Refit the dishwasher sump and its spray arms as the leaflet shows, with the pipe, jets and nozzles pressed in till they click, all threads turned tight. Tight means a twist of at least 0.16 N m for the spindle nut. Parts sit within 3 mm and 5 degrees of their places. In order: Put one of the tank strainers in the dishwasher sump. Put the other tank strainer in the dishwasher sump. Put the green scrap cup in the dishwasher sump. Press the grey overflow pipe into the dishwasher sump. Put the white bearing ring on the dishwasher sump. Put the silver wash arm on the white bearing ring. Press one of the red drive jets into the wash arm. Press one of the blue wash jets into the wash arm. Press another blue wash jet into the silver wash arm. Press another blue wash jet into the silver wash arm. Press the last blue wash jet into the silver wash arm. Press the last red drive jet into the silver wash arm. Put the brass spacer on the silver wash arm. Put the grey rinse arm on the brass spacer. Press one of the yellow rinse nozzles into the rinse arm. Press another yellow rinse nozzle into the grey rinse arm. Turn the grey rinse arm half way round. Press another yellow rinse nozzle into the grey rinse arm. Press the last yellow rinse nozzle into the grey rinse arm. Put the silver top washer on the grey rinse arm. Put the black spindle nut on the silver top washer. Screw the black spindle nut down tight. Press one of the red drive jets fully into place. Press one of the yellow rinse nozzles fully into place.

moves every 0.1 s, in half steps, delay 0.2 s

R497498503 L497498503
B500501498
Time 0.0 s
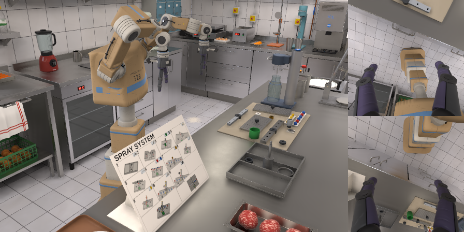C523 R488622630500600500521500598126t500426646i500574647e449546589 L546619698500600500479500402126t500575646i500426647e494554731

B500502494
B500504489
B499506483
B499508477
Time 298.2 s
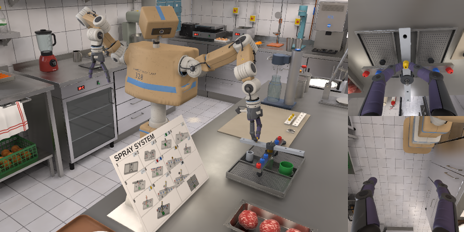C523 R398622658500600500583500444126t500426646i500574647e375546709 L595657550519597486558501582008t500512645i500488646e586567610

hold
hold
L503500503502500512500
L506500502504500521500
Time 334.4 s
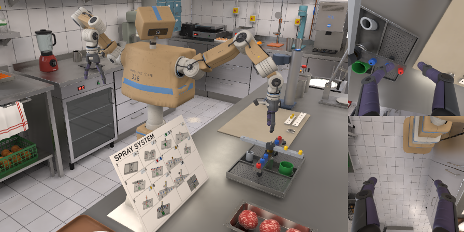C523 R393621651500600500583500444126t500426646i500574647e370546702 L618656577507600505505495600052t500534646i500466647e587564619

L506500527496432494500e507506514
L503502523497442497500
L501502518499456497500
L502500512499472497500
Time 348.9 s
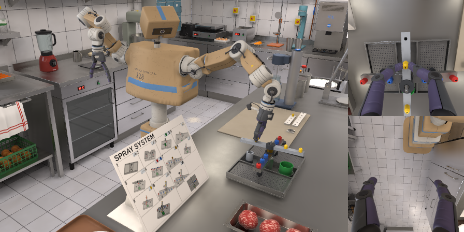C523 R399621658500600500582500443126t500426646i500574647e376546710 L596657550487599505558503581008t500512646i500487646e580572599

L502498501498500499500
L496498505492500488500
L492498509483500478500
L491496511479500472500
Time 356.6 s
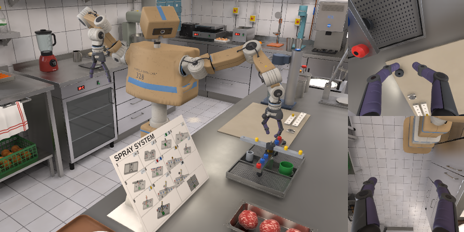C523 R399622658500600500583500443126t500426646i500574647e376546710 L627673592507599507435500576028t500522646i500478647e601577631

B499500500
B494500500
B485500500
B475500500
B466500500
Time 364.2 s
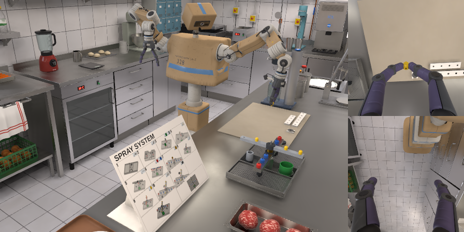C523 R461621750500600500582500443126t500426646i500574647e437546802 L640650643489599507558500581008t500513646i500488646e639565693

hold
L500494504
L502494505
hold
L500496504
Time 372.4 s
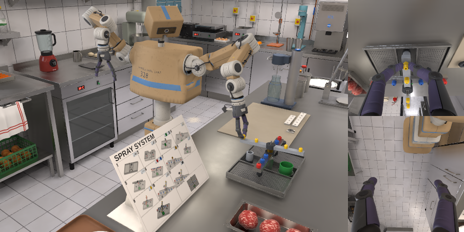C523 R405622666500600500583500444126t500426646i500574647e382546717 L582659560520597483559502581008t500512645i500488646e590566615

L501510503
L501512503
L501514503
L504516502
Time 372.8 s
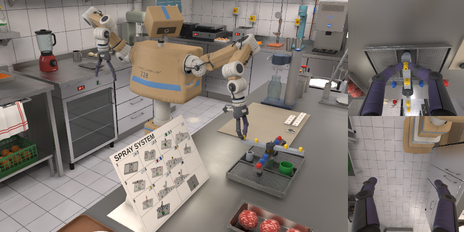C523 R405622666500600500583500444126t500426646i500574647e382546717 L582660560518597484559502581008t500512645i500488646e590567615

L504514502
hold
hold
hold
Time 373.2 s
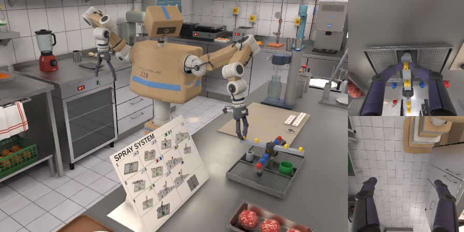C523 R405622666500600500583500444126t500426646i500574647e382546717 L582660559518597483558503581007t500512645i500489645e590568614

hold
L501500503
L501488503
L501484503508500508500
L503482503513498514500
L501488503510500513500
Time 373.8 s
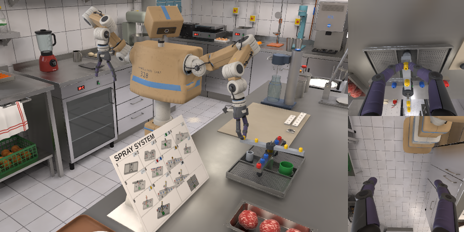C523 R405622666500600500583500444126t500426646i500574647e382546717 L582660559518597484559502581008t500512645i500488646e590568615

L499494502504500506500
L498496504
hold
hold
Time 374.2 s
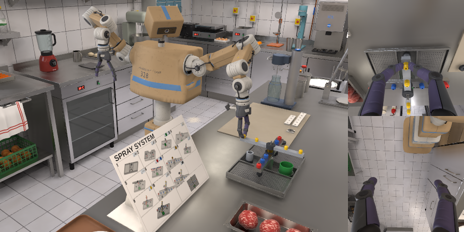C523 R405621666500600500583500444126t500426646i500574647e381546718 L583658559511599491558501581008t500512646i500488646e590568614

hold
Lt500480490i500530484
Lt500493497i500511496
Lt500501500i500499500
Lt500503500i500497500
Lt500505500i500496500
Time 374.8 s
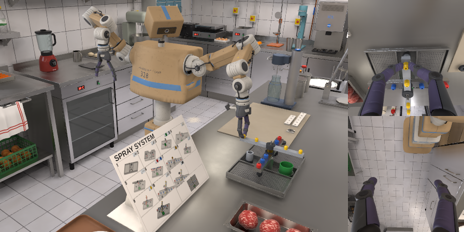C523 R405621666500600500583500444126t500426646i500574647e381546718 L582658559511599491558501581008t500513646i500488646e590568614

Lt500508500i500492500
hold
Lt500504500i500495500
Lt500501500
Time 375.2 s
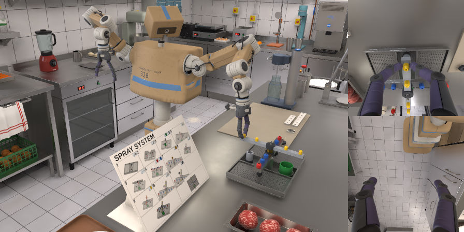C523 R405621666500600500583500444126t500426646i500574647e381546718 L582658559511599491558501581019t500519646i500483647e590568614

hold
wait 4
L500492504
L500474504
L500456504
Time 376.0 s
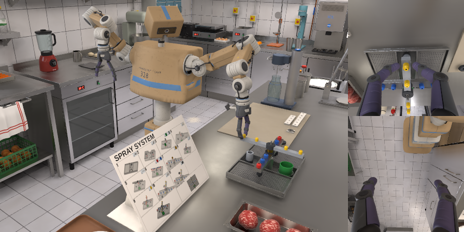C523 R405621666500600500583500444126t500426646i500574647e381546718 L582658559511599491558501582028t500523646i500478647e590568614

L499448502
L499454502
L499468502
hold
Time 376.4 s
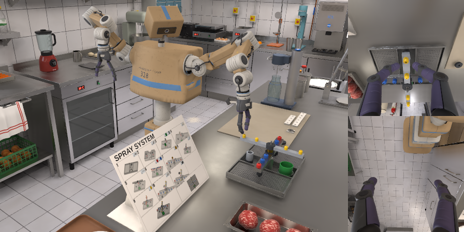C523 R405621666500600500583500444126t500426646i500574647e381546718 L582650559511599491558501581028t500523646i500478647e589564616

hold
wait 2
Lt500507502i500493502
Lt500521505i500476505
Lt500537503i500461502
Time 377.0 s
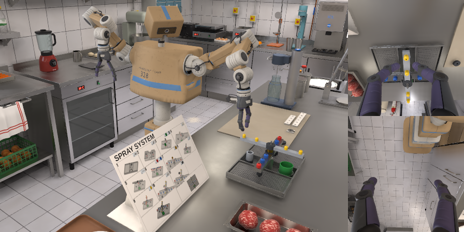C523 R405621666500600500583500444126t500426646i500574647e381546718 L582648559511599491558501582028t500523646i500478647e588562617

Lt500541499i500458498
Lt500529496i500468495
Lt500517496
Lt500509497
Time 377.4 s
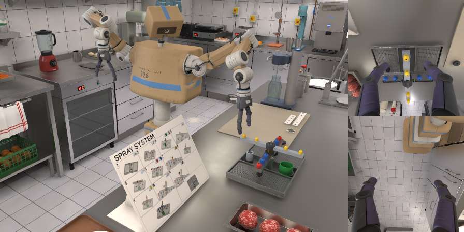C523 R405621666500600500583500444126t500426646i500574647e381546718 L582648559511599491558501581097t500558650i500444651e588562617

hold
Lt500501500
L502498505500502500500t500493500i500506500
L513500514502510501500t500486500i500512500
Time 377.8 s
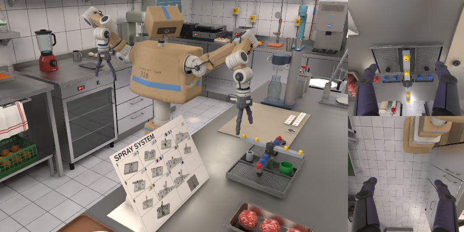C523 R405621666500600500583500444126t500426646i500574647e381546718 L582648559511599491558501581126t500576646i500426647e588562617

L531504524503522499500i500512500e511496520
L555508539505536498500t500490500i500511500
L575512554507550499500t500493500i500511500
L587514561509560499500i500511500
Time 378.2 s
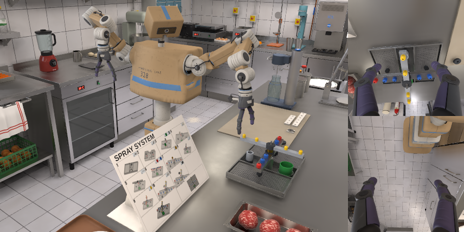C523 R405622666500600500583500444126t500426646i500574647e381546718 L586649561510599491564500577110t500564646i500437647e589562619

L595516567509566499500t500495500i500511500
L595516567509566499500t500494500i500511498
L595518567509568499500t500492500i500511493
L597516568507568499500t500492500i500512488
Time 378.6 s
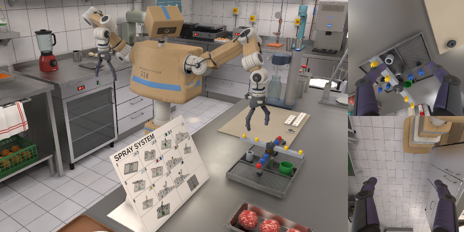C523 R405621666500600500583500444126t500426646i500574647e381546718 L603652573507600493590497544090t500556646i500449647e595562630

L599518568506568501500t500492498i500512486
L601518569506568501500t500492495i500504493
L599520568506570501500t500492492i500504495
L593536563504566502500t500491490i500502498
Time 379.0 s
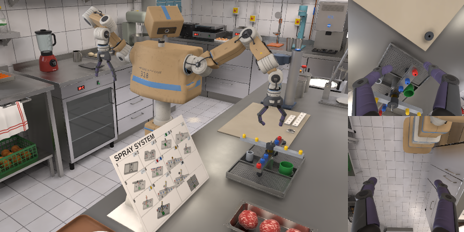C523 R405621666500600500583500444126t500426646i500574647e381546718 L624657587503600496600497497065t500546646i500465636e597562636

L580554556504556502500t500490491i500501500
L555572539503538499500t500491498i500507497
L528582521501522498500t500504503i500501499
L509570508t500502499
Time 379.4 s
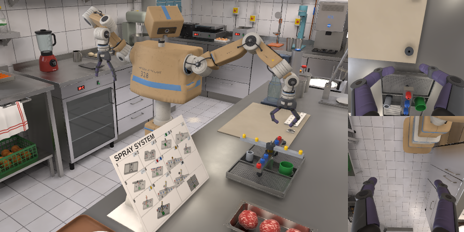C523 R405621666500600500583500444126t500426646i500574647e381546718 L644665600499600499587500452049t500534635i500469631e601569634

L501546503t500499494
L497520503501500498500t500495495i500502500
Lt500492498i500512496
L499498502t500501500i500499500
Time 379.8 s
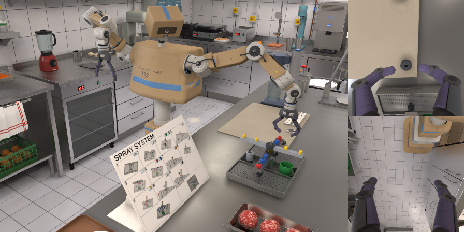C523 R405621666500600500583500444126t500426646i500574647e381546718 L648679602499600500582501443046t500533634i500471630e605579632

Lt500501499
L499498502i500493502
hold
hold
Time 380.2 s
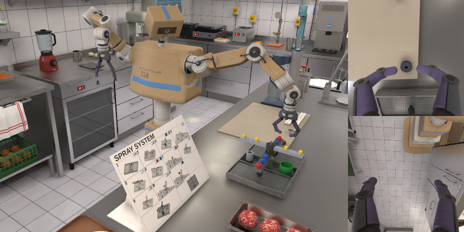C523 R405622666500600500583500444126t500426646i500574647e381546718 L648680602500600500582500443041t500531631i500473630e605579631

hold
L497496501
hold
hold
hold
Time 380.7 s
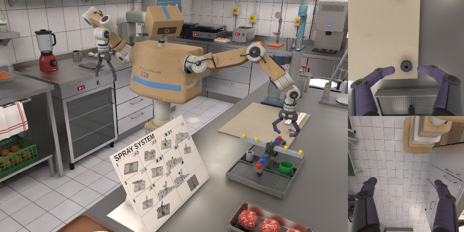C523 R405622666500600500583500444126t500426646i500574647e381546717 L648680602500600500582500443044t500531630i500470630e605579631

B497500500
B486500500
B470499500
B456499500
L504496510497500501500 B448499501
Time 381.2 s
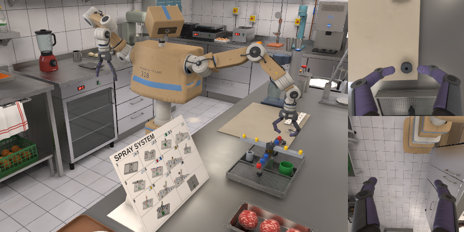C523 R406622668500600501583500444126t500426646i500574647e383546720 L649680604500600501582500443044t500531630i500470630e606579633

L500498504 B443499501
B445499501
B451499500
B463500500
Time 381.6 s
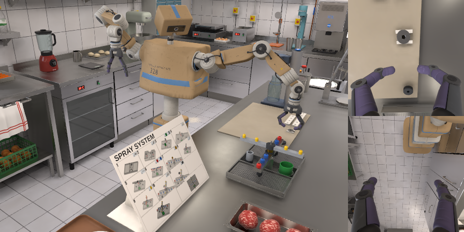C523 R420621689500600500583500444126t500426646i500574647e394546737 L663680625499600500582500443044t500531630i500470630e618579651

B477500500
hold
hold
hold
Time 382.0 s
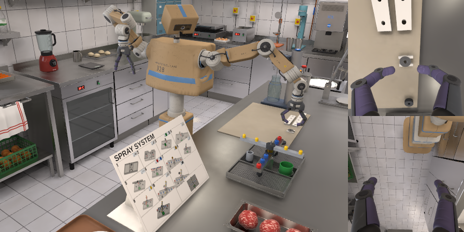C523 R427621700500600500583500444126t500426646i500574647e403546750 L670680636499600500582500443044t500531630i500470630e627579664

hold
hold
L498510504
L495522502
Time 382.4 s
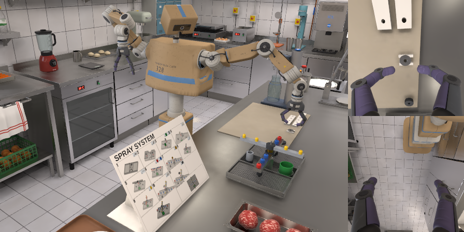C523 R427622699500600500583500444126t500426646i500574647e403546750 L669680635500600500582500443044t500531630i500470630e627579665

L494530499
L496532500
L497526503
L498518504499500497500
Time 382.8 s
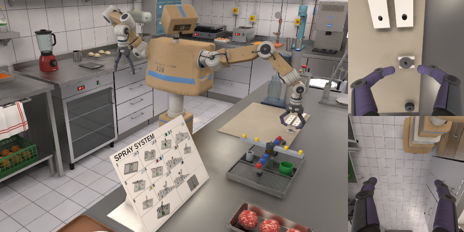C523 R427622699500600500583500444126t500426646i500574647e403546750 L669686635500600500582500443044t500531630i500470630e628582664

L498508504
hold
hold
hold
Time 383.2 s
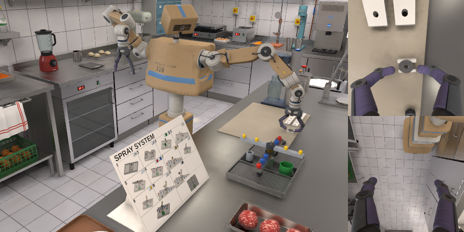C523 R427621699500600500583500444126t500426646i500574647e403546750 L668690635500600500582500443044t500531630i500470630e628585663

hold
hold
hold
L502496505
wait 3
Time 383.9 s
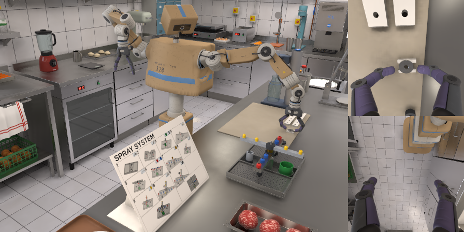C523 R427622699500600500583500444126t500426646i500574647e403546750 L669690635501600500582499443044t500531630i500470630e628585663

L500500504499500502500t500493499i500505500
L502504505
L502502505t500494500
Lt500497500i500505500
Li500505500
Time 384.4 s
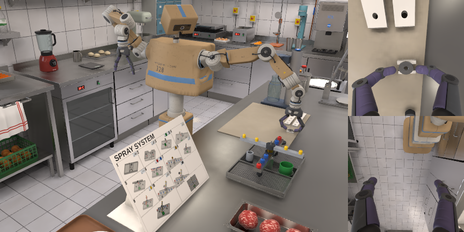C523 R427622699500600500583500444126t500426646i500574647e403546750 L669690635500600500582500443036t500526630i500473630e629586663

Lt500503500
Lt500504500i500505500
Li500505500
hold
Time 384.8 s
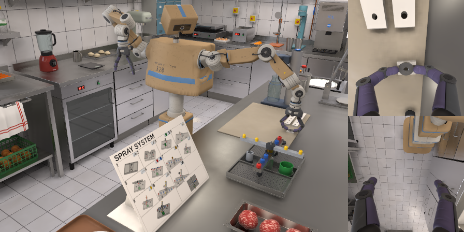C523 R427622699500600500583500444126t500426646i500574647e403546750 L669690636500600500582500443029t500524630i500478630e629586663

Li500505500
Li500505500
Lt500495499i500503499
Lt500493499i500503498
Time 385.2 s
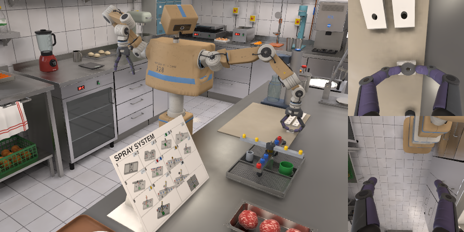C523 R427621699500600500583500444126t500426646i500574647e403546750 L669690636500600500582500443028t500527630i500483630e629586663

Lt500492499i500504498
L498494504
L498490504t500495498i500508497
L499484502t500495498i500509496
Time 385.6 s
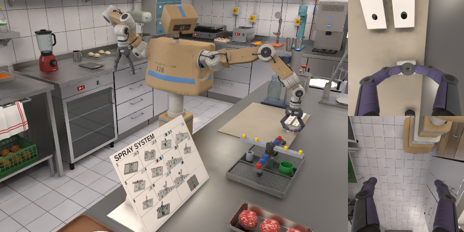C523 R427622699500600500583500444126t500426646i500574647e403546750 L669690636500600499582500443025t500525630i500483631e629586663

L499478502t500494497i500510495
L496466500500496500500
L491454492500490500500t500493497i500511494
L477444466500474500500
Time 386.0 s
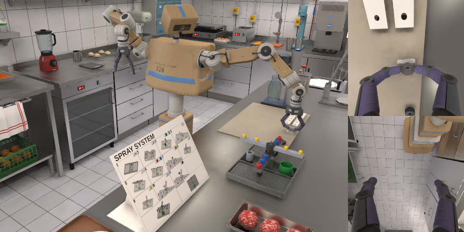C523 R427622699500600500583500444126t500426646i500574647e403546750 L669688635500600500582500443025t500524631i500483631e628584664

L461436438500456500500t500492496i500513493
L449436417500442500500
L442436408500436500500t500491496i500514492
L439438404501432503500
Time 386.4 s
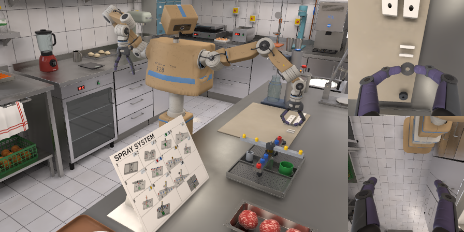C523 R427621699500600500583500444126t500426646i500574647e403546750 L665677628500600499591499459025t500524631i500483631e626577663

L440436402499430502500t500490495i500516491
L441438405499432502500
L440436407499432502500t500489494i500517490
L442442412499436502500
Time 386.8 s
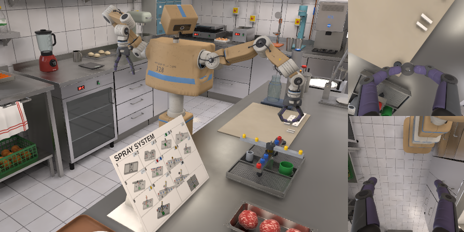C523 R427622699500600500583500444126t500426646i500574647e403546750 L652664607501600500600499507024t500524631i500483631e620575652

L451450422499444502500t500488494i500518489
L464462443499460502500
L476474466497474501500t500487494i500520488
L489484484497488501500
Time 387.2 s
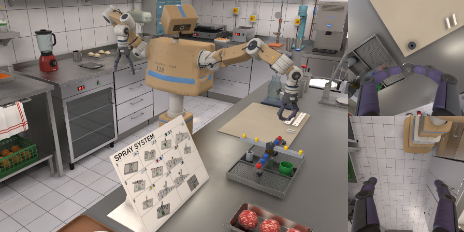C523 R427622699500600500583500444126t500426646i500574647e403546750 L641652588501600500586499551024t500523630i500483631e606575636

L496492498t500489495i500517490
Lt500492496i500512494
Lt500495497i500507496
Lt500496498i500505497
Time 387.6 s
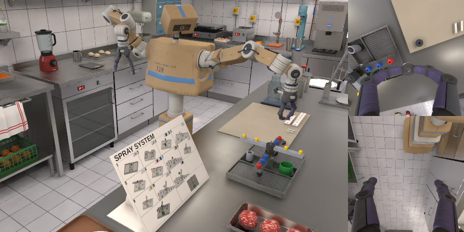C523 R427621699500600500583500444126t500426646i500574647e403546751 L637649583500600500579500561023t500523631i500484631e601577632

B504500500
B511500500
Li500506497 B519500500
B527500500
